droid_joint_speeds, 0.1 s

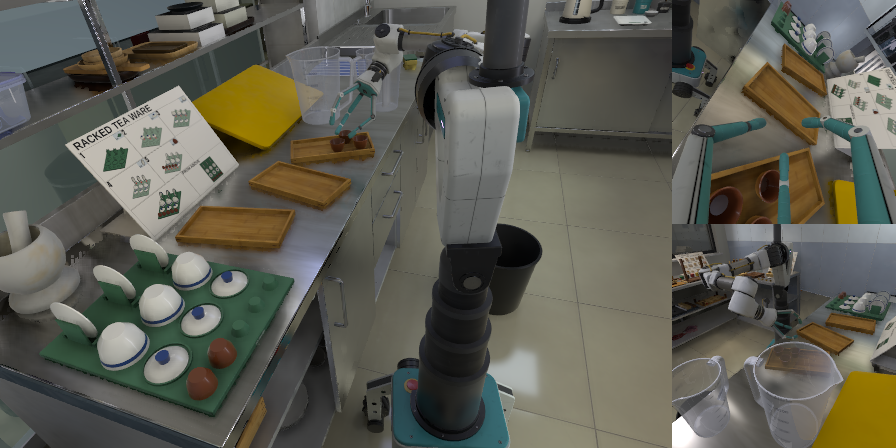R joints 107 125 -99 103 134 -78 -6, 300 -565 963, 52 61 -59, 85 -45 28, 63, tips 0 -38 199, 32 19 200, -33 19 199. Torso joints 337. Base. Camera 147 618 1475, 13 -80 -59, -99 -10 -9

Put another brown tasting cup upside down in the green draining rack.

[0.32, 0.16, -0.15, -0.78, 0.29, -0.32, -0.66, 0.64, 0.000, 0.000, 0.000, 0.000, 0.000, 0.000, 0.000, 0.000, 0.000, 0.000, 0.000, 0.000, 0.00]
